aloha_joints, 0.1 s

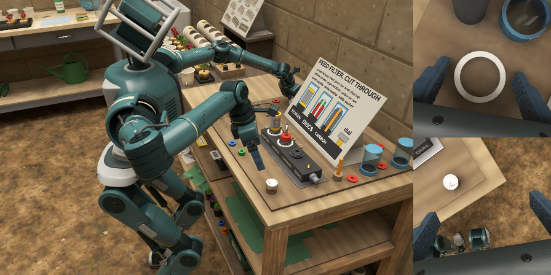R joints 140 66 -120 126 -82 81 56, 405 -267 238, 34 0 -94, 1 -100 0, 110. L joints 89 42 -112 53 -102 51 55, 665 455 28, 42 28 -86, 55 -84 -1, 77. Torso joints 336. Base. Camera 306 -1074 834, -5 83 -55, 100 3 -4
[1.554, 0.732, -1.963, 0.926, -1.788, 0.891, 0.961, 0.70, 2.437, 1.145, -2.093, 2.203, -1.429, 1.415, 0.984, 1.00, 0.336, 0.000, 0.000, 0.000]

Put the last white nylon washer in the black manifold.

[1.554, 0.732, -1.963, 0.926, -1.787, 0.891, 0.961, 0.49, 2.437, 1.145, -2.093, 2.203, -1.429, 1.415, 0.984, 1.00, 0.336, 0.000, 0.000, 0.000]
